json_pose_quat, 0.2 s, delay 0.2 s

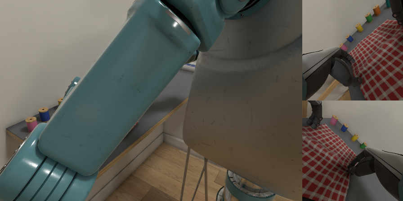R 478 99 37, 1 0 -100, 97 24 1, 0, tips 14 47 123, 21 54 125, 4 43 123. L 440 291 31, 1 0 -100, -97 -24 -1, 55, tips 14 -11 124, 22 -82 126, 3 -81 126. Base. Camera -115 488 461, 63 -61 -47, -68 -73 3
{"right": {"position": [0.478, 0.099, 0.037], "rotation": [0.002, 0.617, 0.787, 0.004], "gripper": 0.000, "thumb": [0.014, 0.047, 0.123], "index": [0.021, 0.054, 0.125], "middle": [0.004, 0.043, 0.123]}, "left": {"position": [0.440, 0.291, 0.031], "rotation": [0.005, -0.787, 0.617, -0.006], "gripper": 0.055, "thumb": [0.014, -0.011, 0.124], "index": [0.022, -0.082, 0.126], "middle": [0.003, -0.081, 0.126]}, "base": [0.000, 0.000, 0.000]}

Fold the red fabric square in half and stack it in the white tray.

{"right": {"thumb": [0.020, 0.079, 0.104], "index": [0.019, 0.031, 0.113], "middle": [0.006, 0.036, 0.118]}, "left": {"position": [0.443, 0.291, 0.031], "gripper": 0.054, "thumb": [0.015, -0.012, 0.125], "index": [0.021, -0.081, 0.126]}}
